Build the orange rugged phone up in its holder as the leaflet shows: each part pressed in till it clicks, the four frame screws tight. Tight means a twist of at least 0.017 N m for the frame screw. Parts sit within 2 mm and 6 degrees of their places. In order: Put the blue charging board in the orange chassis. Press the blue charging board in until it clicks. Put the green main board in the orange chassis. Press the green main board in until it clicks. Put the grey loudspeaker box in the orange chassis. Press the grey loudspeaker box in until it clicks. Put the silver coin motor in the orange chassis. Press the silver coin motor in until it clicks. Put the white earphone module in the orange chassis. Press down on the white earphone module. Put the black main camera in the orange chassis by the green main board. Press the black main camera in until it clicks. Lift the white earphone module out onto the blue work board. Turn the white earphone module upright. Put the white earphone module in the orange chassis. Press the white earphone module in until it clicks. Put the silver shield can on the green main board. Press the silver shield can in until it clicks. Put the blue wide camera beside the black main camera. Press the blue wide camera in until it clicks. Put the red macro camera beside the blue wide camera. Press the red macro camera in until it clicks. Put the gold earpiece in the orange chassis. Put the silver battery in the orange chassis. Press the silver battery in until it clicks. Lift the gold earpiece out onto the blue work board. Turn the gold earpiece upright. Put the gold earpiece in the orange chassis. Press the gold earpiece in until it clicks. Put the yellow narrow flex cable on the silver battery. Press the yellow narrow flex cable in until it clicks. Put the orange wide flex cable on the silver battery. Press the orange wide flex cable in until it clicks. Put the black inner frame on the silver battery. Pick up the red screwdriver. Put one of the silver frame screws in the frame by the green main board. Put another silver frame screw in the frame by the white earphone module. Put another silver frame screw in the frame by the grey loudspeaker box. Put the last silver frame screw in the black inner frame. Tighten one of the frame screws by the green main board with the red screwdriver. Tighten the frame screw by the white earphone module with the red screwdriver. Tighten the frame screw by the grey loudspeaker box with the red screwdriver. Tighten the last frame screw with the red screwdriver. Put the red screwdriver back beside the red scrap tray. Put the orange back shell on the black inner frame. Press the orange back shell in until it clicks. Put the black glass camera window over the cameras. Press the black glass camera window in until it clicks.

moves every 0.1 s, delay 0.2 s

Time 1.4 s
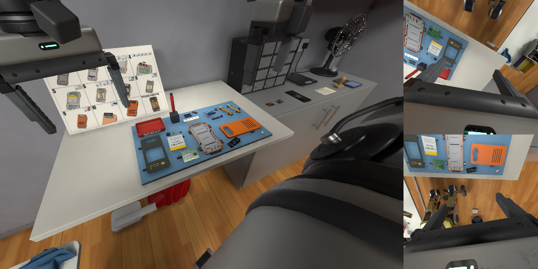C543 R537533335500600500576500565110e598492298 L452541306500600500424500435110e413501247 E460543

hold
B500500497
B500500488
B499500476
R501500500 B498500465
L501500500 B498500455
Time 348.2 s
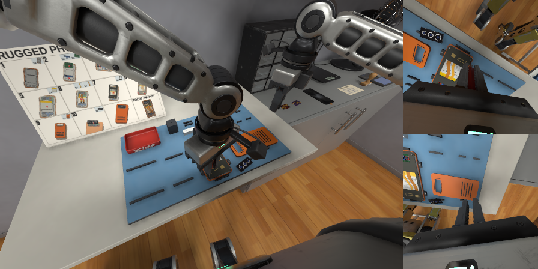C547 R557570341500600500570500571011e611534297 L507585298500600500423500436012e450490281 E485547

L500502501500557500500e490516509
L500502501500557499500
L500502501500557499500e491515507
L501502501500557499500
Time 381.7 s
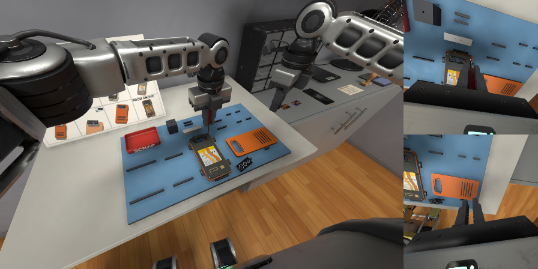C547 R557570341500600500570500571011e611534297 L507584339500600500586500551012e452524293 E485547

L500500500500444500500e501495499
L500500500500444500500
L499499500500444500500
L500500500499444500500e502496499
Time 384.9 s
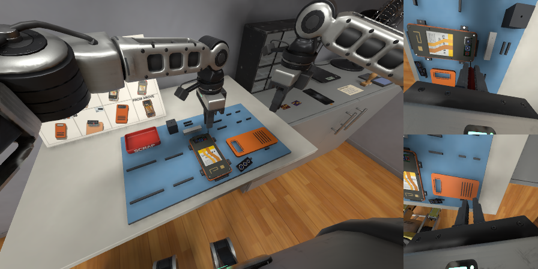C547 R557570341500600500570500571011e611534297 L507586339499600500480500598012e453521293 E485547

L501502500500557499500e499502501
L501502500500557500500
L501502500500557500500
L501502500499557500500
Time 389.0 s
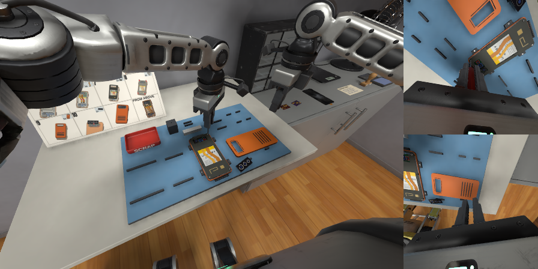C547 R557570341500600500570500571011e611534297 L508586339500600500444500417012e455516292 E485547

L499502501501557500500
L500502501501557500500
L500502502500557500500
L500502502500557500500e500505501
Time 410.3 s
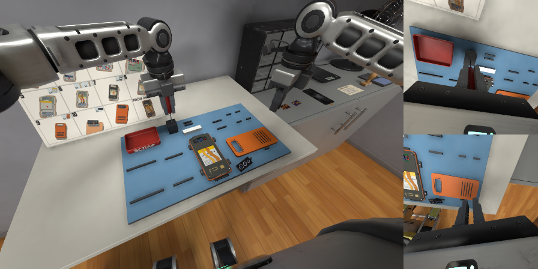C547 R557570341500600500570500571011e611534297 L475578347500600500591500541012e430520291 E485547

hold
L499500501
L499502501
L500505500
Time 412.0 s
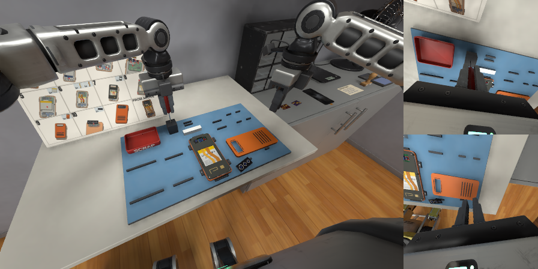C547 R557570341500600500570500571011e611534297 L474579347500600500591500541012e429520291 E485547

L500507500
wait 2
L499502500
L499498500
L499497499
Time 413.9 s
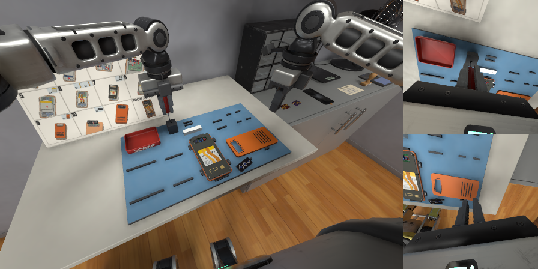C547 R557570341500600500570500571011e611534297 L473578347500600500591500541012e429520290 E485547

L500502500
L500505500e501498500
L500507500
L500507500
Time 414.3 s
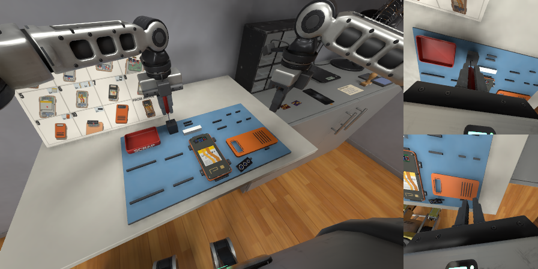C547 R557570341500600500570500571011e611534297 L473578346500600500591500541012e428520290 E485547

hold
hold
L500502500
L500498500
L501497499
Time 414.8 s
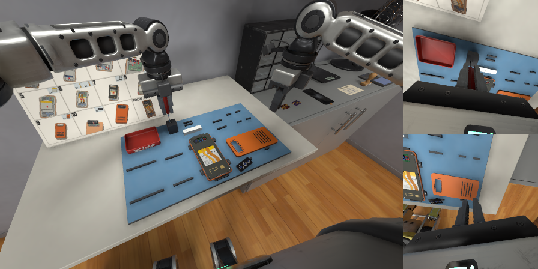C547 R557570341500600500570500571011e611534297 L473578347500600500591500541012e428519290 E485547

L501498498
L501500498
L500502499
L500505500
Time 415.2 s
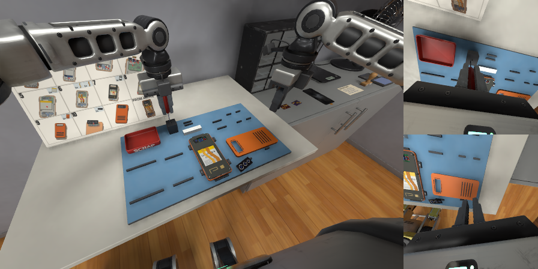C547 R557570341500600500570500571011e611534297 L474578346500600500591500541012e428519290 E485547

L500507500
L500507500
hold
hold
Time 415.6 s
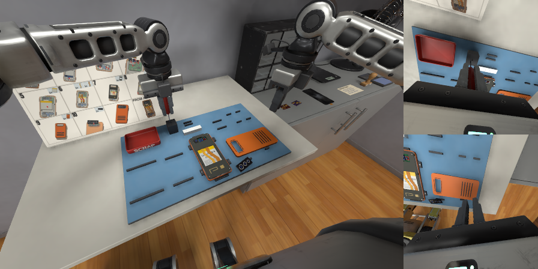C547 R557570341500600500570500571011e611534297 L474579346500600500591500541012e428519290 E485547

L500502500
L500498500
L501497499
hold
L501500499
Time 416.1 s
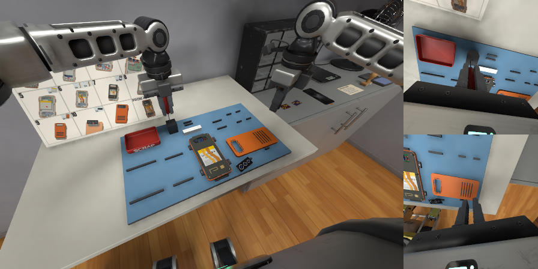C548 R557570341500600500570500571011e611534297 L474578346500600500591500541012e428519290 E485547

L501502500
L500505500
L500507500
L500507500
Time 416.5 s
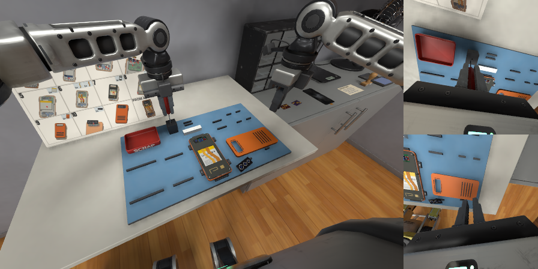C547 R557570341500600500570500571011e611534297 L474578345500600500591500541012e428519290 E485547

hold
hold
L500502500
L500498500
L501497500
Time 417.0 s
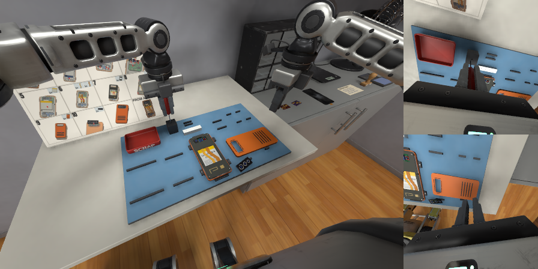C547 R557570341500600500570500571011e611534297 L474578346500600500591500541012e428520290 E485547

hold
L501500500
L501502500
L501506500
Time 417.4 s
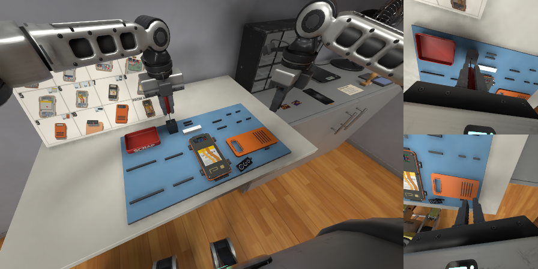C547 R557570341500600500570500571011e611534297 L474578345500600500591500541012e428519290 E485547

L500507500
L500507500
hold
hold
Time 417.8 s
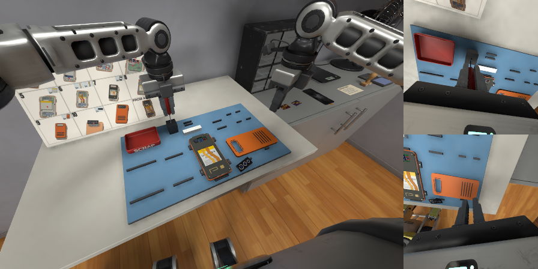C547 R557570341500600500570500571011e611534297 L475579346500600500591500541012e428520290 E485547

L500502500
L500498500
L501497500
L502498501
hold
L500502500
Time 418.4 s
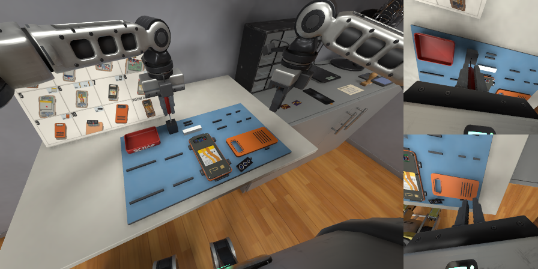C547 R557570341500600500570500571011e611534297 L475578345500600500591500541012e428519290 E485547

L500505500
L500507500
L500507500
hold
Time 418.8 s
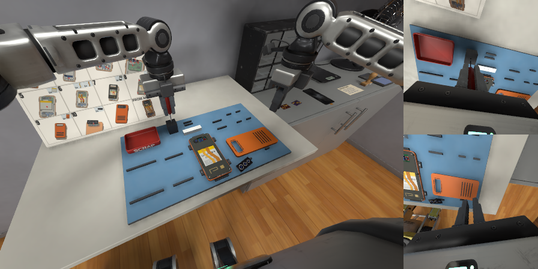C547 R557570341500600500570500571011e611534297 L475578346500600500591500541012e429520290 E485547

hold
L500502500e501497500
L500498500
L501497501
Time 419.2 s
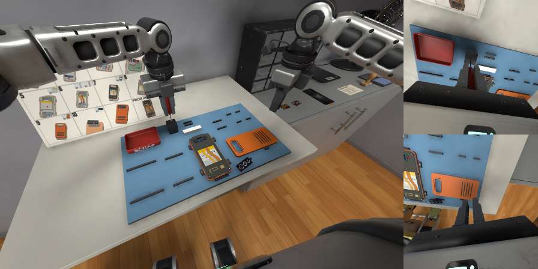C547 R557570341500600500570500571011e611534297 L475578346500600500591500541012e429520291 E485547

L502498502
hold
L500502500
L499505500
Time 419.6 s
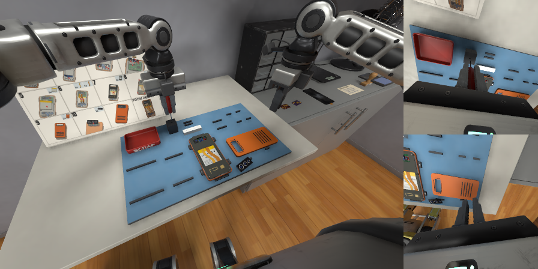C547 R557570341500600500570500571011e611534297 L476578346500600500591500541012e430519290 E485547

L499507500
L500507500
hold
hold
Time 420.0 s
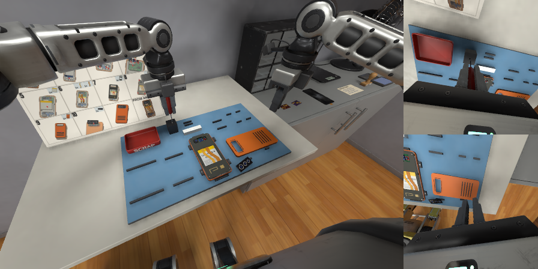C547 R557570341500600500570500571011e611534297 L476578346500600501591500541012e430519291 E485547

L500502500
L500498500
L500497501
L500498502
L500500502
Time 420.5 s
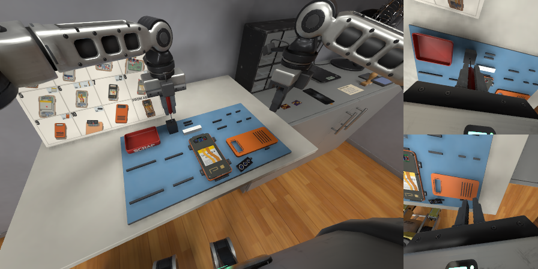C548 R557570341500600500570500571011e611534297 L476578346500600500591500541012e430519290 E485547

L500502501
L500505500
L500507500
L500507500
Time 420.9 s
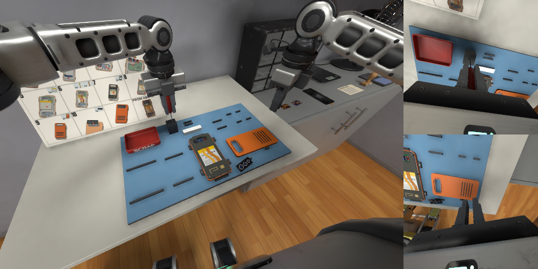C547 R557570341500600500570500571011e611534297 L476578347500600500591500541012e430519291 E485547

hold
hold
L500502500
L500498500
L499497501
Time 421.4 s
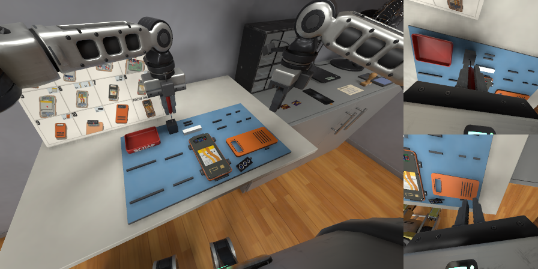C547 R557570341500600500570500571011e611534297 L476578347500600500591500541012e430520291 E485547

L499498502
hold
L500502500
L500505500
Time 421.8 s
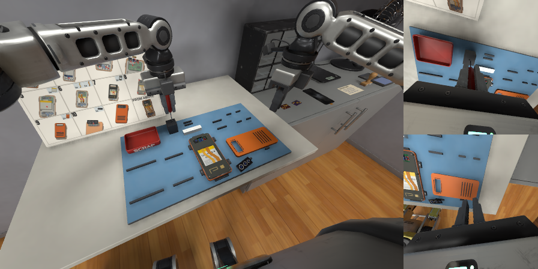C547 R557570341500600500570500571011e611534297 L475578347500600500591500541012e430520291 E485547

L500507500
L500507500
hold
hold
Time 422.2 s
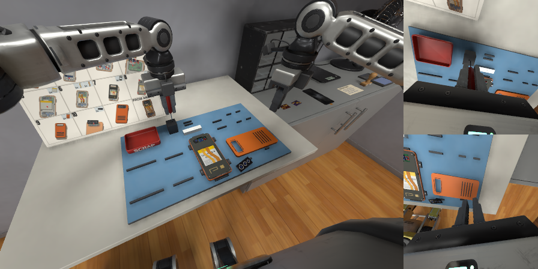C547 R557570341500600500570500571011e611534297 L475578347500600500591500541012e430520291 E485547

L500502501
L499498501
L499497501
L498498501
hold
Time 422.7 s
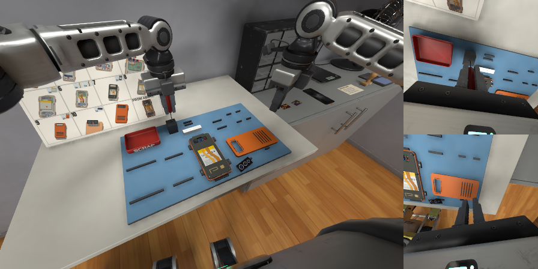C548 R557570341500600500570500571011e611534297 L475578347500600500591500541012e430520291 E485547

L499502501
L500505500
L501507500e501500500
L501507499
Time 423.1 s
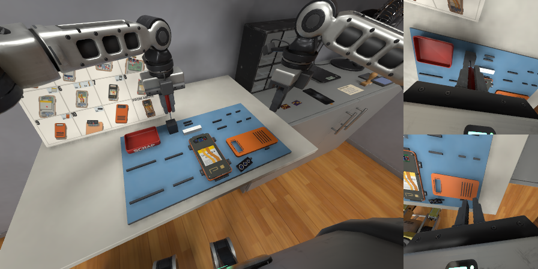C547 R557570341500600500570500571011e611534297 L475578348500600500591500541012e430520291 E485547

hold
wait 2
L500502500
L500498500
L500497500
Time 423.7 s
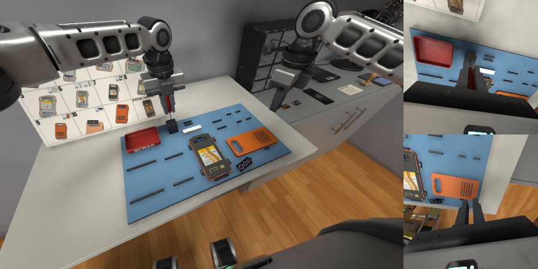C547 R557570341500600500570500571011e611534297 L475578348500600501591500541012e430519291 E485547

L499498500
L499500500
L499502500
L500505500
